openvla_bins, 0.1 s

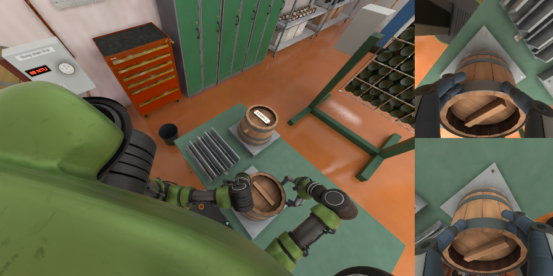R 387 267 682, -19 49 85, 9 87 -49, 66, tips 0 -40 145, 12 39 147, -12 47 146. L 170 255 691, 17 52 84, 23 -85 47, 66, tips 0 40 145, 12 -39 146, -12 -47 146. Base. Camera 920, 0 -51 -86

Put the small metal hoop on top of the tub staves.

128 130 130 128 128 128 109 128 130 128 128 127 128 128 130 128 128 130 130 128 128 128 109 128 126 128 128 129 128 128 126 128 128 128 128
